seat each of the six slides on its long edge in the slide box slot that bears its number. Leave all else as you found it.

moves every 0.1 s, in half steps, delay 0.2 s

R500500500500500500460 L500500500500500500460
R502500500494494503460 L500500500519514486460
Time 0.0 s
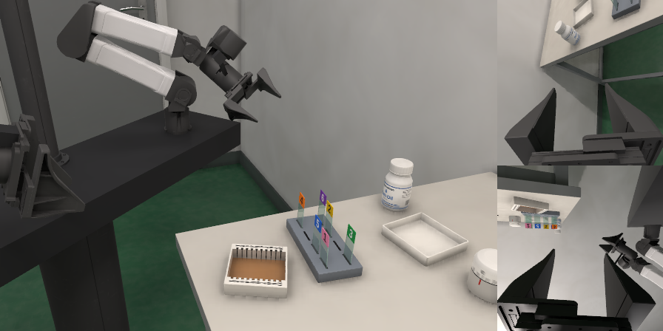C526 R436579396578529555445492583075 L514579483571553453429558460075

R506502499487486507460 L500500500549538466460
R514500499481480510470 L502498500574556449472
R522498500479478510500 L506492501587566438500
R530502499479476510500 L508488503591568434500
R538508497479476512500 L508488503593570434500
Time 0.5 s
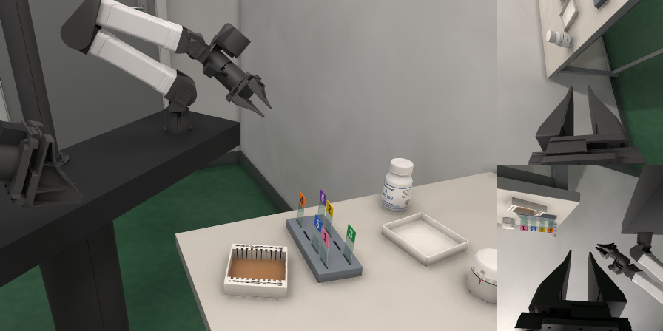C526 R438580395573536558439496579022 L513580483569554453437577495022

R546510496477476514500 L508490501595572434500
R554510495477476512500 L506492501595572434500
R558514495477476512500 L504494502593570436500
R562518495477476512500 L502498500593570438500
R566520494477476514500 L502496500593568438500
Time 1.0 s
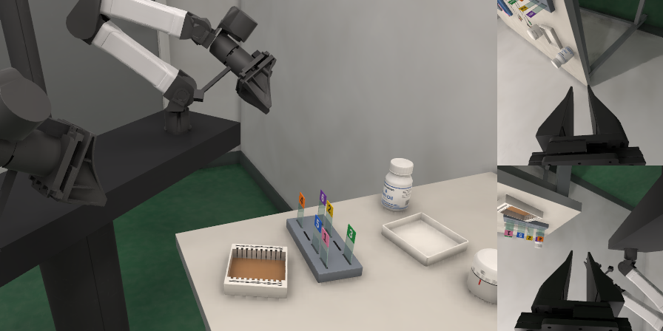C526 R447581395559551563426503567022 L514579483571553453495570571022

R570518494477476514500 L504492500593568436500
R572520494477476514500 L505488488574564449500
R576522493477476514500 L507488465548558474500
R576524493477476514500 L512486435526550494500
R576524491477476512500 L522488406516542503500
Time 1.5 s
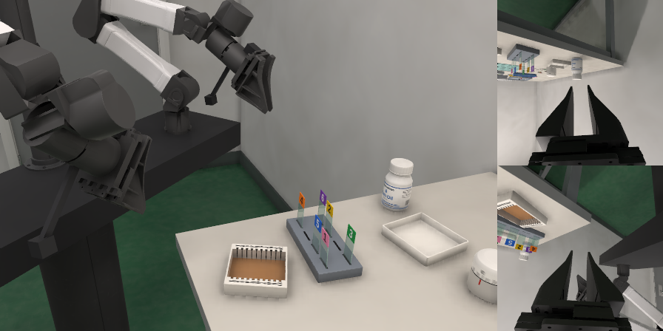C526 R462585393544565562415507553022 L514580482568555451554507584022

R576526491477476512500 L528494381514538505500
R574526492477476512500 L531496369512536503500
R572528492477476514500 L530500363512536505500
R568528492477474514500 L532500361512536503500
R564528494477474514500 L530504361512536503500
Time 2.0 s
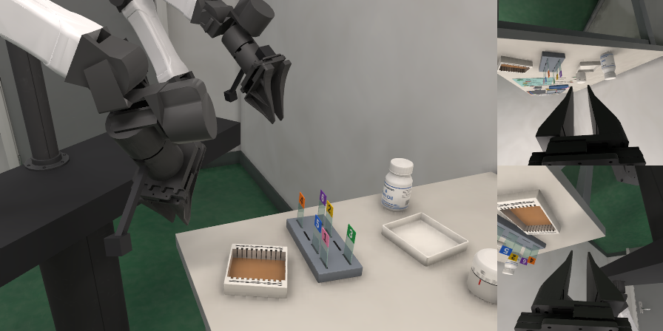C526 R479590392528578556407507536022 L518579461550563440577499564022

R558528495477476514500 L524510361513536507500
R552528496477476514500 L522516364513538509500
R544530494477476514500 L521520372513540509500
R536530495479476512500 L519528390513540509500
R528530498481478512500 L517534416513538509500
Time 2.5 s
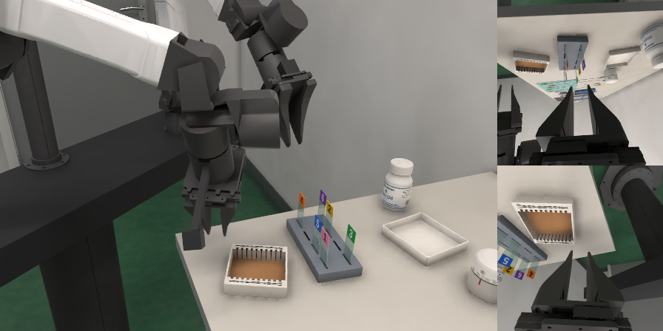C526 R492594390512588546402504518022 L524580432530571436591499541022

R518526498485484509500 L509530445511528507500
L504520472506516505500
hold
R500508502
hold
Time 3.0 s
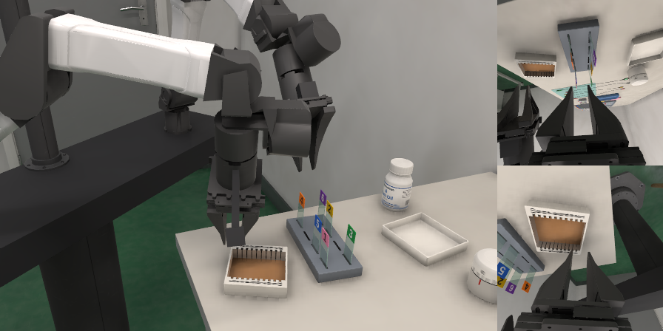C526 R497598389503593537400500507022 L528585419514576436597501523022

R500510500502502500500 L493520493500504504500
R496514498506506495500 L487544493501502508500
R490526505507508493500 L483560491501502508500
R485532511507508493500 L481568494503502510500
R493530513505506492500 L482564496
R499526510503504492495 L486558495501502508495
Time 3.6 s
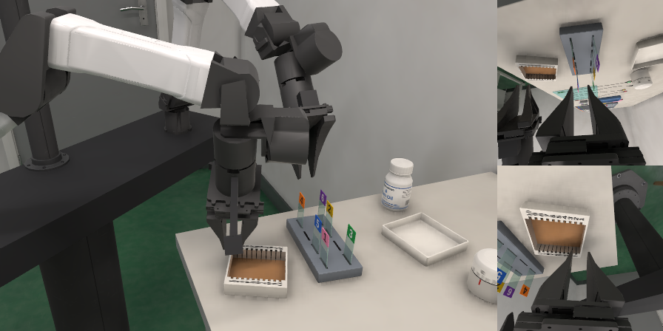C526 R497602390504592539400501509022 L527589418513576436597503522022

R499532508504502496500 L486546497
R493540507502502500500 L488536497501502506500
R493534509502500502500 L490526497
R495524506
hold
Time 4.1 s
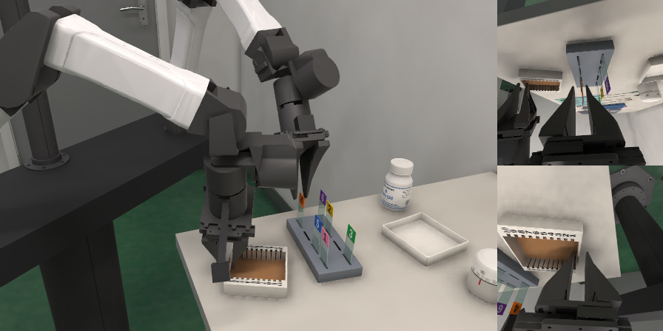C526 R495611391507591540401502512017 L525598418509577437597506522017

R492516505502500504483 L490514499500500504483
hold
hold
hold
hold
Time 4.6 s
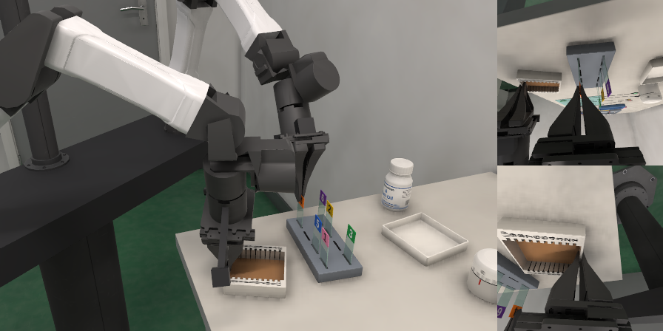C526 R495613391508591541401503512002 L525599417510576436597506522000

hold
R491504509500508502500 L494490497500502502500
R487496515500518500500 L497468492496502500500
R480494522500528500500 L499454492
R474494528502532500500 L499444490
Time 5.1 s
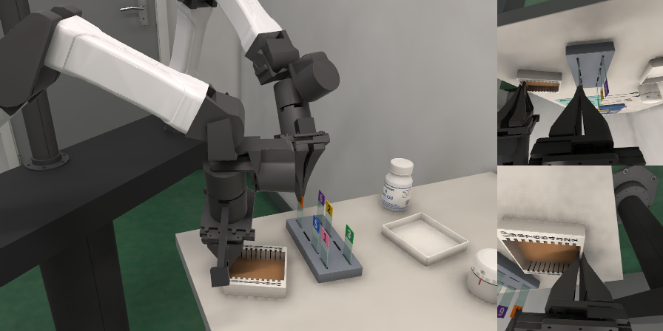C526 R495612392509591540401504514002 L525599417509577437597506522000

R473494532502536502500 L499436490
R473494530502536502500 L499434492494502497500
R476496528502532502500 L498440498491504493500
R478496520502526500510 L495450506489510491500
R485496513500516500500 L489452507487516487500
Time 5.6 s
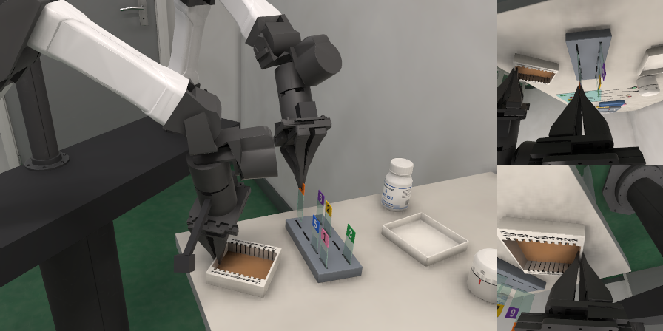C526 R491612397517591539407503535002 L525592417509577436597506522000

R491494507500508500510 L481458508485520485500
R498478504 L478460506483522483500
R504458504 L474462502480524482500
R504442504500500498500 L470462499478524482500
R508432501501500494500 L468462497478524482500
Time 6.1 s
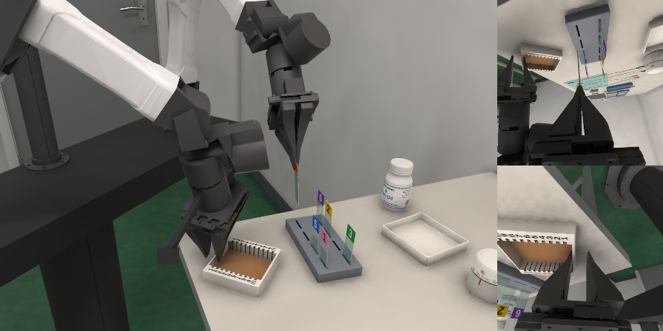C526 R488611399521590537411501546022 L522583418508569428600498509000

R506434497506498479500 L467464495478524482500
R504442496515496467500 L465468495478524480500
R495444494520492458500 L461472493478526480500
R493444491520492456500 L461474493480526482500
R491440489520492456500 L463476491480524482500
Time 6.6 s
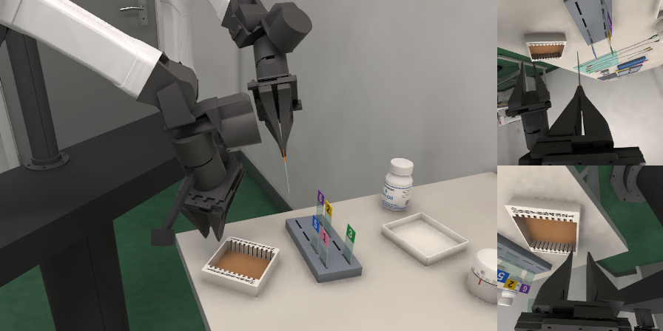C526 R489601399529586542411508545022 L516576417503557418599486494000

R491438491518492456500 L463478491478524482500
R489436493518492456500 L461482491478524482500
R489434493520492454500 L461484491478524482500
R489434493520492456500 L463484491480524482500
R489434493520492456500 L463486491480524482500
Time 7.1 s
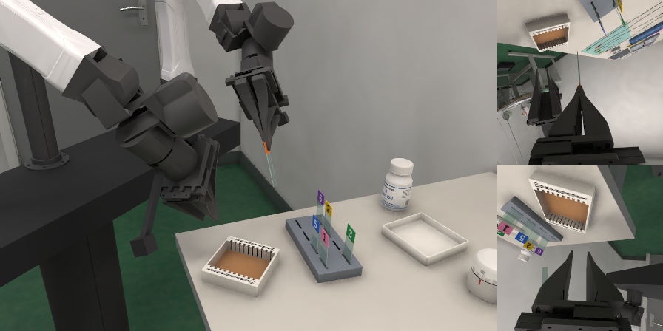C526 R487590397549569554414527543022 L510573416496547412595473482000

R488436495520492456500 L465486489478524482500
R488438497520492456500 L467490489478526482500
R490444499520490456500 L469500489481526484500
R492450501520490456500 L469508487483526483500
R492466505521492460500 L473512484483524485500
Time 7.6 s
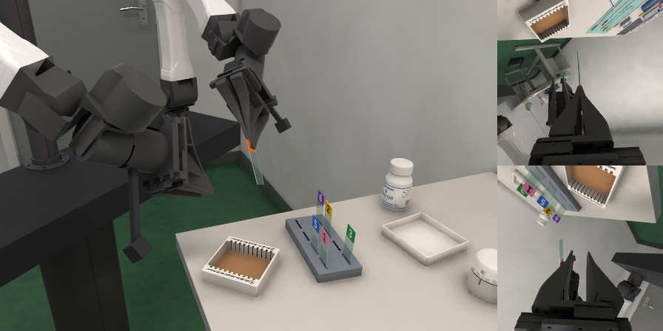C526 R485576396564539567424548545022 L503572414485534407586458470000

R495480508521492462500 L477514484483524485500
R497488514519490462500 L485514487483522485500
R500496518519490464500 L489512491483520485500
R495502514514492477500 L493508493489514489500
L498506498494508495500
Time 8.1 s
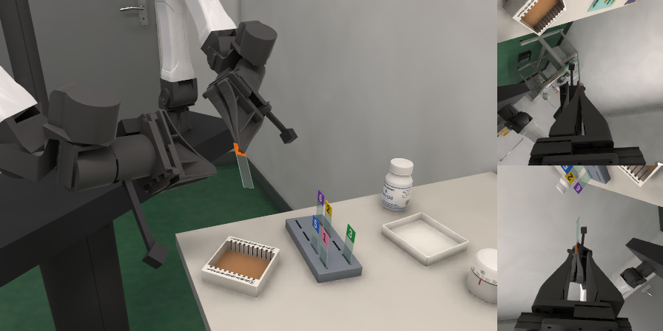C526 R485570397566508574439563548022 L499572411473524407574444464000

R494506505
L502506502
R498510502500498504500
R509500509494490505500 L500508502
R523492516489484507500
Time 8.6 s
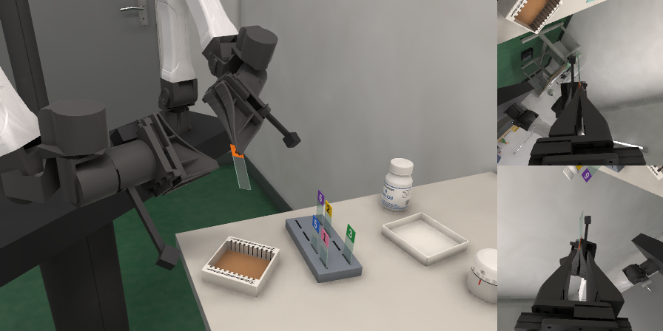C526 R485569399565499576443566549022 L499572410470521407571440463000

R540494523485480511500
R547502528485478513500
R545508528489484509500
R540514525492492505494
R528514520
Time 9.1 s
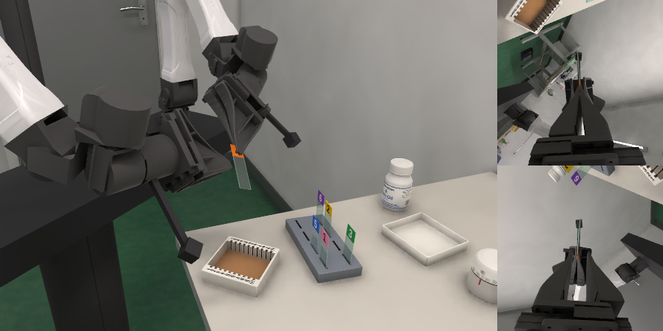C526 R491570402556511582433564537022 L499572410470521407571440463000

R521510514
hold
R508504503500500500500
R506504501
R506502501500500500484
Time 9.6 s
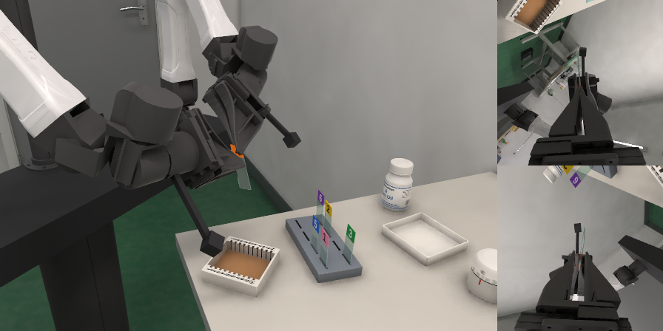C526 R496571405554513583432564535016 L499572410470521407571440463000

hold
hold
hold
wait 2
L498510502502502500522
hold
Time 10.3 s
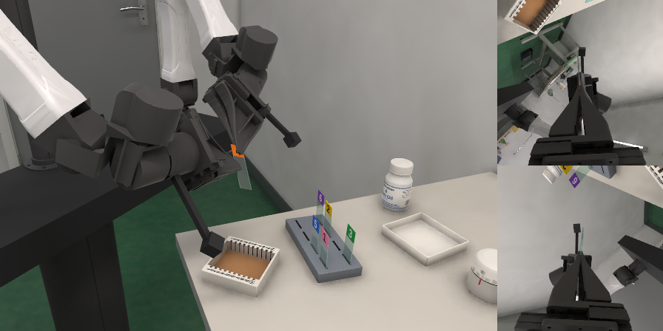C526 R496571405554513583431564534000 L499572410470521407571439463000

hold
hold
R506496497496502504500 L505500506505494506500
R505486492489506513500 L517488513511482511500
R505484486482510522500 L526482520520472518500
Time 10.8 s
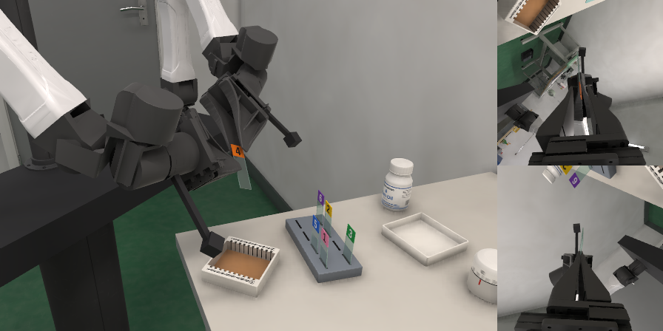C526 R496571405554513583431564534000 L499572410470521407570439463022

R502484482478512526500 L532480519522466520500
R502496482478510528500 L535488515522466520500
R502518482479510532500 L539506511524468522500
R505528484479510534500 L539516509526468524500
R507534483479512536500 L543520504528468526500
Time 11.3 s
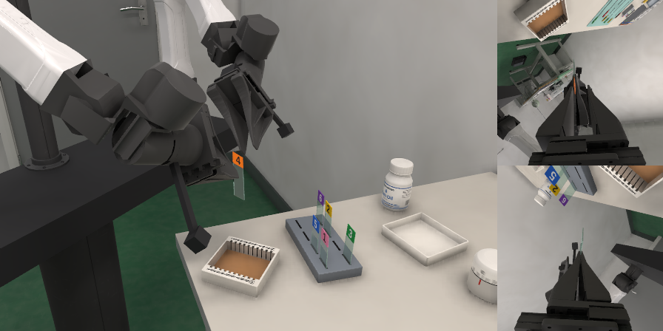C526 R496573402555532577422554533000 L503572413483531407583454469022

R507542483479512538500 L546526502528466526500
R505546484479514540500 L546530500528466526500
R505548486479514540500 L540530497528468526500
R505546486479512538500 L537530491528470526500
R505546488479512536500 L535530489528470526500
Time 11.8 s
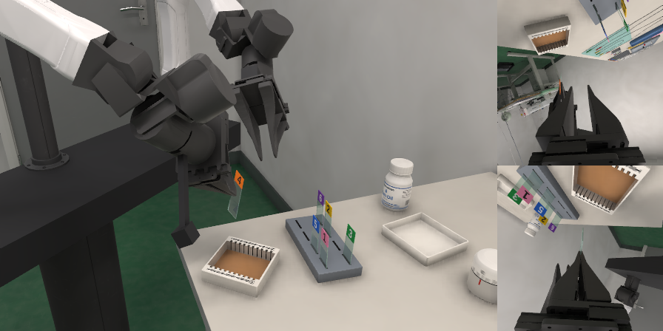C526 R497581398549559565413535534000 L511577414498549413596476484022

R507546487479512536500 L535532489528468524500
R507548489479512536500 L533532489528468524500
R507550489479512538500 L529534487528468524500
R505550492479512536500 L525536488526470524500
R503550494481510534500 L521536490524472522500
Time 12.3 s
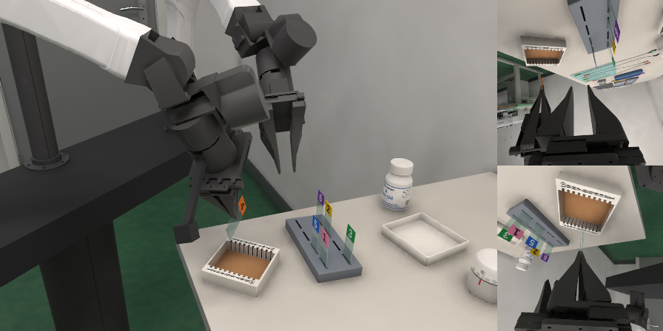C526 R498590395536579550409518537000 L519583412507565425600495504022

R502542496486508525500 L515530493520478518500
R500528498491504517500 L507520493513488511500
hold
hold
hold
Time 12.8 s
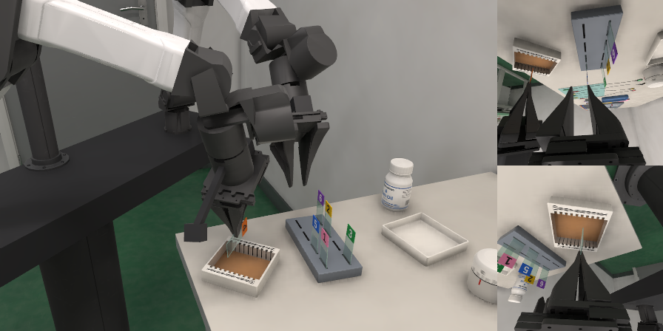C526 R499597394523589540409506541000 L523588411509576436598505520022

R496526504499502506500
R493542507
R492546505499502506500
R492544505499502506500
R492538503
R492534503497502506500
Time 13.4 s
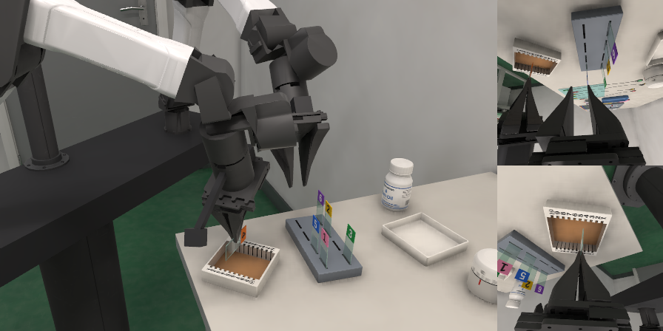C526 R498600394522589539409504542000 L523588411509576436598506520022

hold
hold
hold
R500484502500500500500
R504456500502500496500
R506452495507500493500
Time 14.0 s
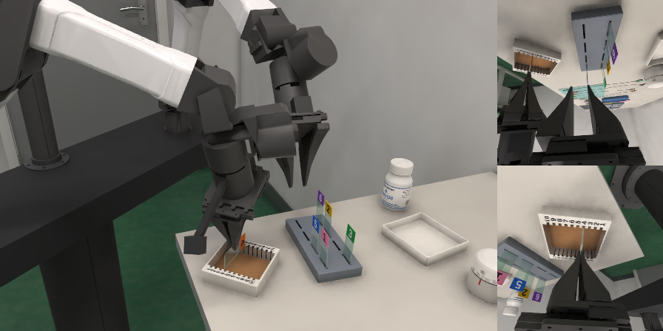C526 R498604394521590538410503543000 L523588411509576436598506520022

R505460494515498487500
R507460491521496482500
R507462489521496482500
hold
R504484496507498491500
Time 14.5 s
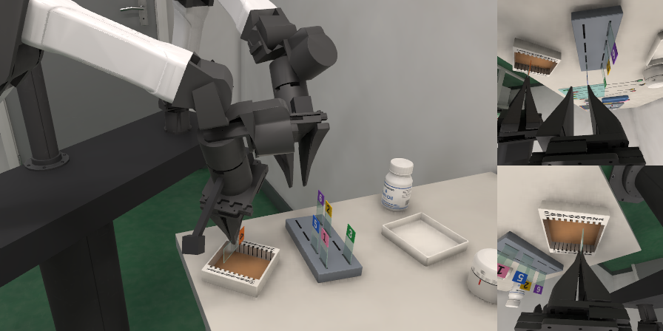C526 R498600394523587544409503542000 L523588411509576436598506520022

hold
hold
R497514506500500502500
R493534511498500504500
R493542509499502506500
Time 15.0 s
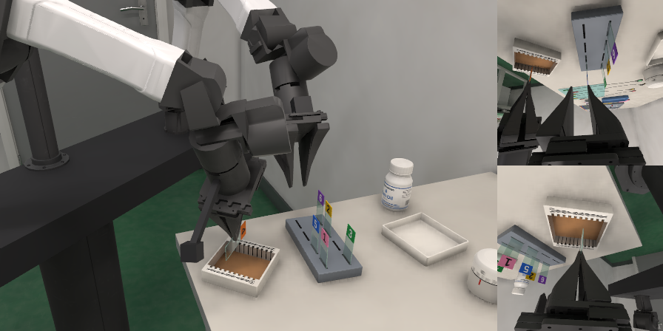C526 R498598393527583549409505541000 L523588411509576436598506520022

R493542509
R493540509
R491536507499500506500
hold
hold
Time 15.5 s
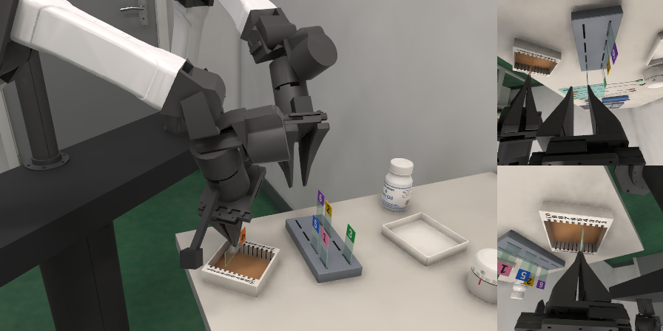C526 R498602394526583549409504542000 L523588411509576436598505520022

R494516503
hold
R496514502
R502506500500502500500
R508496499500502498500
R508496501
R508496501500502498500
hold
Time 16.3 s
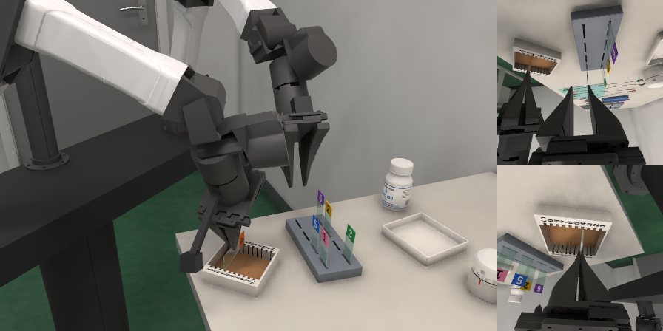C526 R498603395526584549409503542000 L523588411509576436598505520022

hold
R511462493501498492500
R513432485503498490500
R511430487503496490500
R507450491
R502496502500500498500
R495532508498502504500
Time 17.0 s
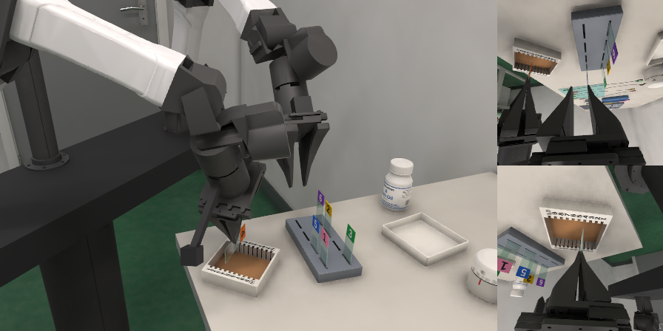C526 R498598393526583550409504541000 L523588411509576436598505520022

R493544507497504506500
R491546507
R491542509499500508500
R491538507499500508500
R490532505
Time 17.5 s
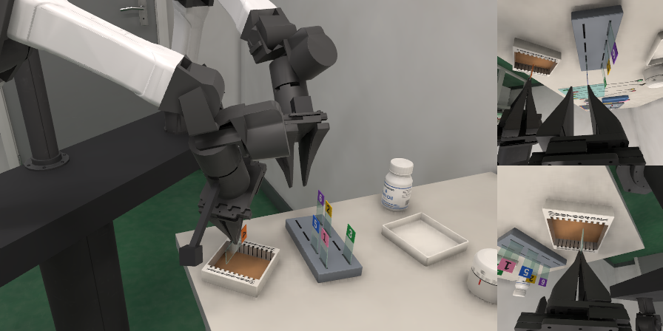C526 R498600394527583549410505542000 L523588411509576436598505520022

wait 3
R504506500500500500500
R510496501500500496500
R512496503499500494500
hold
hold
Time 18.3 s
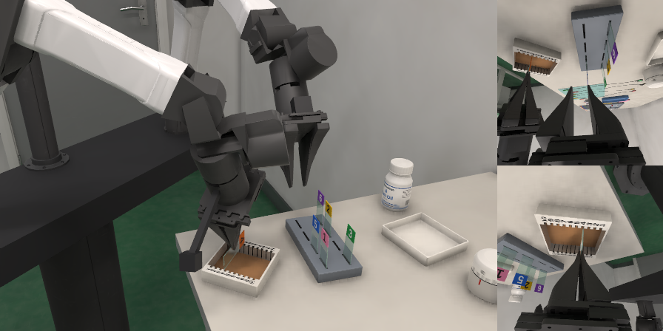C526 R498603394526584549409503542000 L523588411509576436598505520022

hold
R498498500500500500500
R494498501500500502500
hold
R494500503
R496498502500500502500
hold
R496498500
R498500500 L499506494
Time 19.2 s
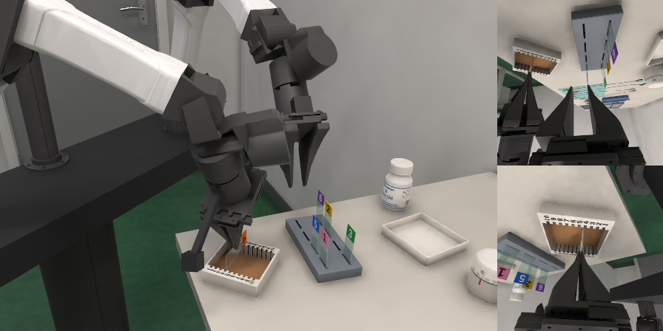C526 R498603394527583549409504542000 L523588411509576436598505520022

R492514503501500506500 L508508481502498502500
R490528503501500508500 L517510464
R494538501 L524516452504496502500
R500540502 L525520446
R502538504 L524526450502496500500
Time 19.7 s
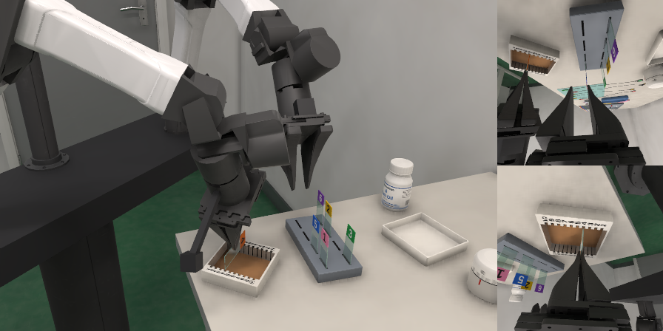C526 R498604394526584549409503542000 L524589409509576436598506521022

R500534500500500504500 L521532460
R500524500 L515546483502498502500
L514556497502500502495
L510548499
L506536499
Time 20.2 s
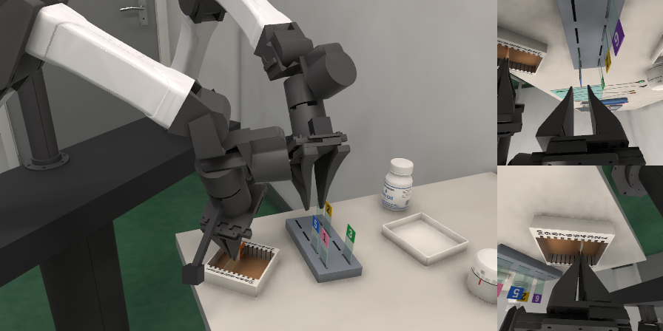C526 R498609394524584549409501542000 L529594401510577437597506523022

L502528504502500502500
hold
hold
L501518506502500502483
hold
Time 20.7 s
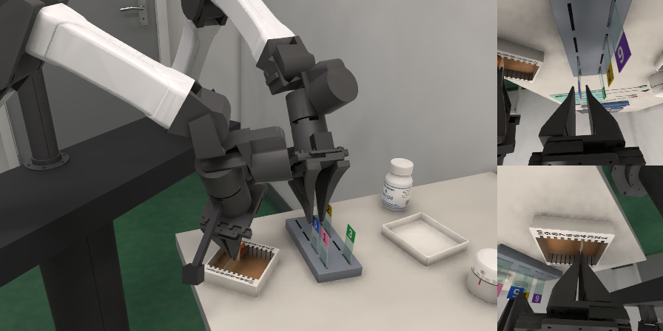C526 R498609394524584549409501542000 L530599400510577437597506523017

hold
hold
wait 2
R500516502500500502510
R500516502500500502507
R502504500500500500500 L502504504500500502500
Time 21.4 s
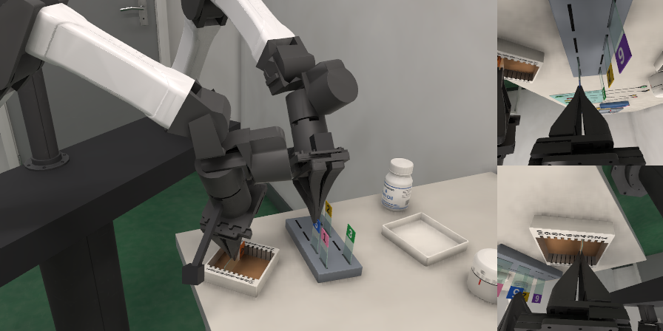C526 R498609394524584549409501542000 L530599400510577437597506523000

R508480499499500494500 L506478499498502498500
R506464501 L506460497
R502452502499500494500 L506448497496500496500
R500444500503500488500 L508438497496500496500
R506440495508498477500 L508430497
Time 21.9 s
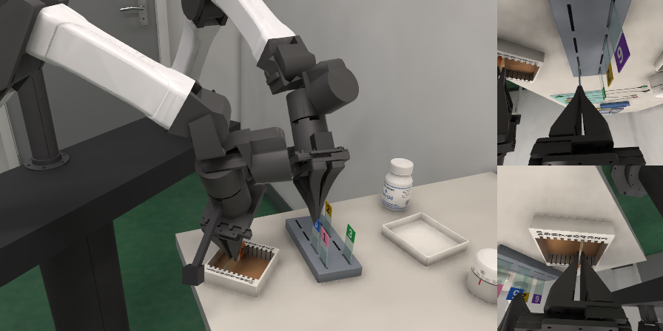C526 R498608394524584549409501542004 L530598400510577437597506522000

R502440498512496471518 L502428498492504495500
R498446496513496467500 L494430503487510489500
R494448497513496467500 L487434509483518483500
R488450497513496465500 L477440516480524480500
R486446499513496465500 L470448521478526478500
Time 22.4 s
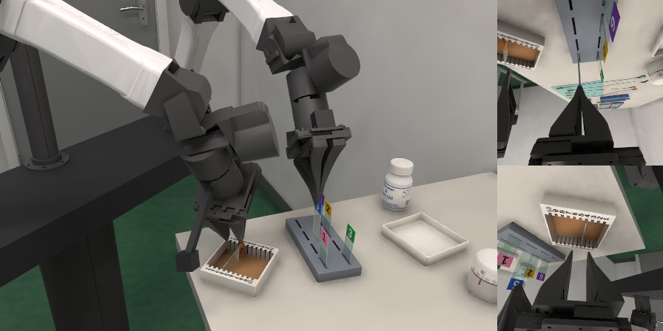C526 R498598394534578553410511541022 L530588400510575435598504520000

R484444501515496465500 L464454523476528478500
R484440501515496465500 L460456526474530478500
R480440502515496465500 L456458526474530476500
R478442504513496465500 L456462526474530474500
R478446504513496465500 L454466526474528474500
